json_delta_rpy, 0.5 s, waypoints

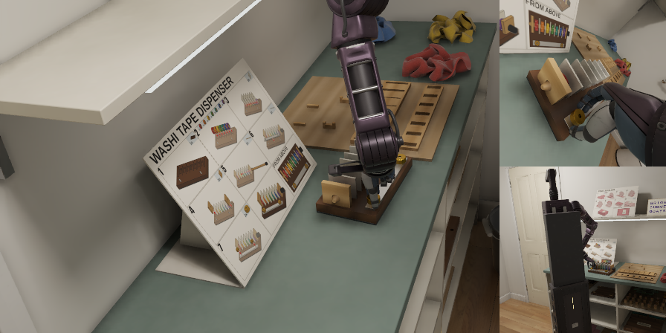R 238 -341 45, -4 3 -100, -56 -83 0, 32, tips 12 17 104, 20 61 105, 6 62 106, -8 33 55, -18 33 50. Base. Camera 847 486 785, -33 -78 -53, -87 47 -14

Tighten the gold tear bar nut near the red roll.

{"arm": {"position": {"x": -0.7, "y": -0.7, "z": -0.4}, "rotation": {"roll": 0.1, "pitch": 0.0, "yaw": -4.3}, "grip": 0.23, "thumb": {"thumb_x": 0.0, "thumb_y": 6.2, "thumb_z": 0.0}, "index": {"index_x": -0.9, "index_y": -8.2, "index_z": -0.9}, "middle": {"middle_x": 0.0, "middle_y": -8.2, "middle_z": -0.9}, "ring": {"ring_x": 0.0, "ring_y": 0.9, "ring_z": -0.4}, "little": {"little_x": 0.2, "little_y": 0.0, "little_z": -0.3}}, "base": {"forward": -0.1, "left": 0.1, "turn_left": 0.0}}
